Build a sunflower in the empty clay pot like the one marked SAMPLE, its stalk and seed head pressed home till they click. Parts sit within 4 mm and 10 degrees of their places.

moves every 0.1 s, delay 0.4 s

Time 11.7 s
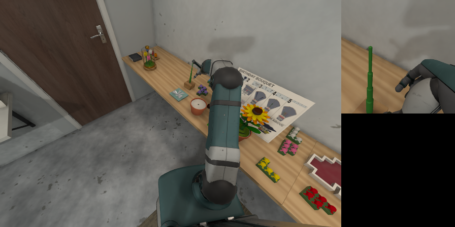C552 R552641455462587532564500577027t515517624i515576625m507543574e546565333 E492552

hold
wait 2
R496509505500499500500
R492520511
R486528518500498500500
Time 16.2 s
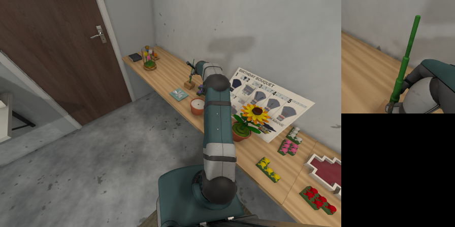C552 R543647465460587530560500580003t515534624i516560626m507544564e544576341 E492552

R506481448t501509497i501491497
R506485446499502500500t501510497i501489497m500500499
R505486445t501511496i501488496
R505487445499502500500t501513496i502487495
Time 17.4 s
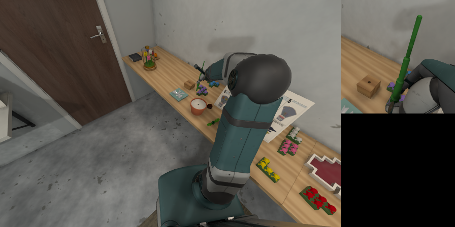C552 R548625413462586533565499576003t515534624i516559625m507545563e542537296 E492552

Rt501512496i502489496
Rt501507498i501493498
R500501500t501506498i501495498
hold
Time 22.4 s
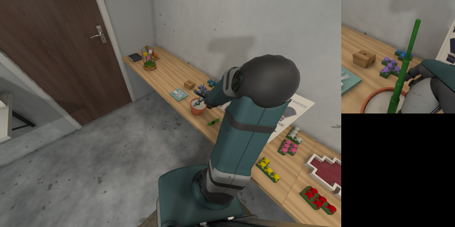C552 R550648394465587534565496576070t515489623i515605624m506543574e543537296 E492552

E362491
E345489
E339489
E341489
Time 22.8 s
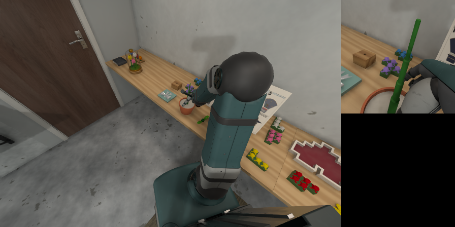C551 R530648398461587530556496583072t515487623i515605624m506543574e535538300 E485551

E354490
E375491
E404493
E439496
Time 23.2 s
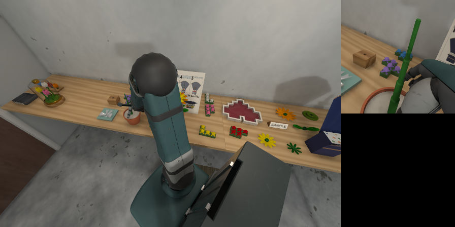C549 R420649381451587499493496600072t515488623i515605624m506543574e484539307 E447548

hold
hold
hold
hold
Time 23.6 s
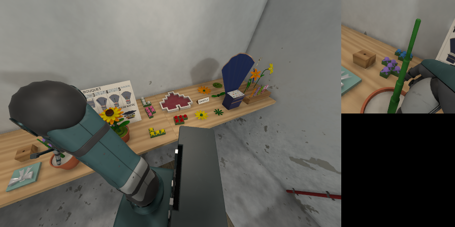C547 R351650313459587473440496580072t515488623i515605624m506543574e446539286 E415546

hold
hold
hold
hold
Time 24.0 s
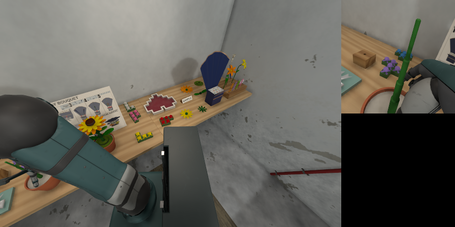C546 R343650297462587469432496573072t515488623i515605624m506543574e440539279 E408546

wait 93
R500490500
R502479502
R511470509500503500500
R519465517500505500500
R518461520501504498500
R511458519503501496500
R504457519506497493500
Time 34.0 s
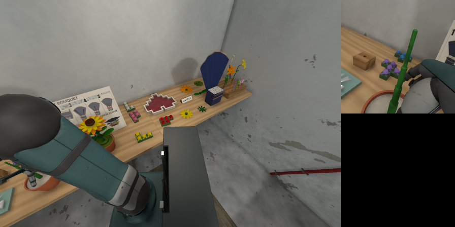C546 R343646297462587469432496573072t515488623i515605624m506543574e443538279 E408546

R499457518508493491500
R498460517508491490500
R497464516509490490500
R498467516509489490500
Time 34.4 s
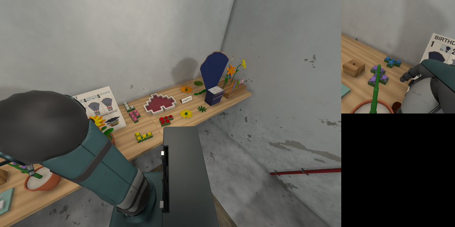C546 R350630304463589472435497576072t515488623i515605624m506543574e458535275 E408546

R498470515509489491500
R498472514509489492500
R499473514509488493500
R500474514509488493500
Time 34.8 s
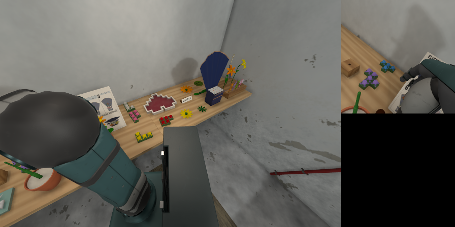C546 R350613311478595480426497568072t515488623i515605624m506543574e462534274 E408546

R500476514508489494500
R500483513506492496500
R500491511504495498500
R500496507502498499500
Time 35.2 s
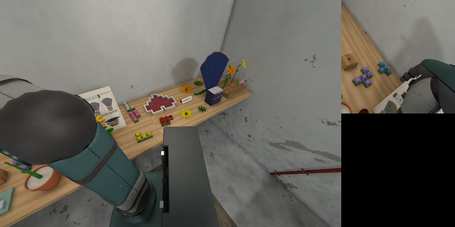C546 R350601318492599490416499554072t515488623i515605624m506543574e460534275 E408546

R500499503
hold
hold
B498500499
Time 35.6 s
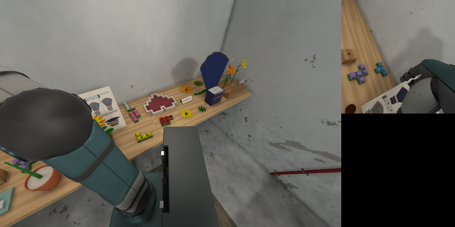C546 R350594323500600499410500543072t515488623i515605624m506543574e458535277 E408546

B491500499
B479500500
B465500500
B453500500
